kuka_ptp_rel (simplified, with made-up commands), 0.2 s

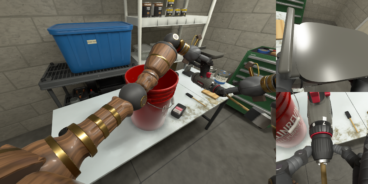R joints 44 28 110 55 -106 85, 636 -268 1098, 58 41 -71, 54 -84 -4, 33, tips 0 -26 144, 23 87 142, 0 25 146, -23 77 145. L joints 81 -20 34 50 -79 58, 753 -193 1180, 16 -88 -44, -88 -33 33, 29, tips 0 22 143, 23 -6 141, 0 -25 146, -23 -32 147. Torso joints 674. Head 15 38. Camera 136 22 1411, 76 21 -62, 26 -97 0

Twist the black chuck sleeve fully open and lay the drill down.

R: PTP_REL {A1 -1.00, A2 -2.43, A3 3.60, A4 -7.43, A5 -1.07, A6 -5.86}
R: GRIP(18.3)
L: PTP_REL {A1 0.02, A2 0.02, A3 -0.05, A4 0.03, A5 0.01, A6 -0.03}
L: GRIP(13.5)
